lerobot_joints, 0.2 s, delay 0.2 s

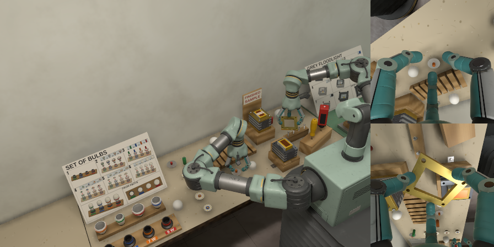R joints 113 31 -114 96 -99 92 68, 518 -164 198, 0 0 -100, -80 60 0, 71, tips 0 -39 145, 41 20 147, -42 20 147. L joints 83 45 -78 119 -133 122 121, 430 201 149, 0 0 -100, 0 100 0, 38, tips 0 27 147, 23 -14 147, -24 -13 147. Torso joints 348. Base. Camera -520 794 1344, 72 -28 -63, -44 -89 -12
{"right_j1.pos": 113.1, "right_j2.pos": 31.1, "right_j3.pos": -113.8, "right_j4.pos": 96.0, "right_j5.pos": -99.0, "right_j6.pos": 92.1, "right_j7.pos": 68.0, "right_grip.pos": 50, "right_thumb_x.pos": 0.0, "right_thumb_y.pos": -38.6, "right_thumb_z.pos": 145.5, "right_index_x.pos": 40.7, "right_index_y.pos": 19.8, "right_index_z.pos": 146.6, "right_middle_x.pos": -42.3, "right_middle_y.pos": 20.4, "right_middle_z.pos": 146.6, "left_j1.pos": 83.3, "left_j2.pos": 45.3, "left_j3.pos": -77.9, "left_j4.pos": 119.1, "left_j5.pos": -132.8, "left_j6.pos": 122.2, "left_j7.pos": 120.9, "left_grip.pos": 27, "left_thumb_x.pos": 0.0, "left_thumb_y.pos": 27.2, "left_thumb_z.pos": 146.5, "left_index_x.pos": 23.2, "left_index_y.pos": -13.5, "left_index_z.pos": 146.7, "left_middle_x.pos": -23.5, "left_middle_y.pos": -13.3, "left_middle_z.pos": 146.9, "t1.pos": 347.6, "forward.pos": 0.0, "left.pos": 0.0, "turn_left.pos": 0.0}

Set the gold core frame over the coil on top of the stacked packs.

{"right_j1.pos": 112.7, "right_j2.pos": 25.5, "right_j3.pos": -111.4, "right_j4.pos": 107.6, "right_j5.pos": -99.1, "right_j6.pos": 87.3, "right_j7.pos": 53.7, "right_grip.pos": 40, "right_thumb_x.pos": 0.0, "right_thumb_y.pos": -32.1, "right_thumb_z.pos": 144.0, "right_index_x.pos": 21.9, "right_index_y.pos": 12.9, "right_index_z.pos": 142.5, "right_middle_x.pos": -24.2, "right_middle_y.pos": 13.9, "right_middle_z.pos": 143.4, "left_j1.pos": 83.3, "left_j2.pos": 45.3, "left_j3.pos": -77.9, "left_j4.pos": 119.1, "left_j5.pos": -132.8, "left_j6.pos": 122.2, "left_j7.pos": 120.9, "left_grip.pos": 27, "left_thumb_x.pos": 0.0, "left_thumb_y.pos": 26.9, "left_thumb_z.pos": 146.4, "left_index_x.pos": 23.1, "left_index_y.pos": -13.5, "left_index_z.pos": 146.8, "left_middle_x.pos": -23.4, "left_middle_y.pos": -13.3, "left_middle_z.pos": 146.9, "t1.pos": 347.2, "forward.pos": 0.0, "left.pos": 0.0, "turn_left.pos": 0.0}
